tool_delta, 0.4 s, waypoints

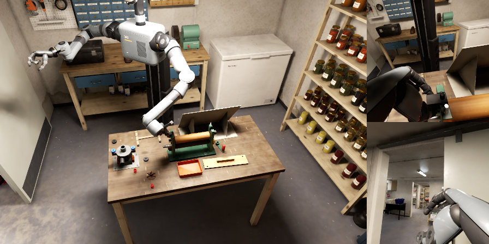R -902 732 1327, -27 57 -78, -80 -58 -15, 23, tips 17 19 124, 26 73 125, 6 44 75, -13 40 66. L -91 1074 1090, 44 89 15, 43 -6 -90, 7, tips 17 -29 124, 25 -59 125, 6 -45 63, -14 -43 56. Base. Camera 1288, 1 66 75, 100 -1 0

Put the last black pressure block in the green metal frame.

R500500501500500500499t500500500i500500500m500500500r500500499 L483498533500500500493t502490497i499511496m500500501r500500500 B500500500
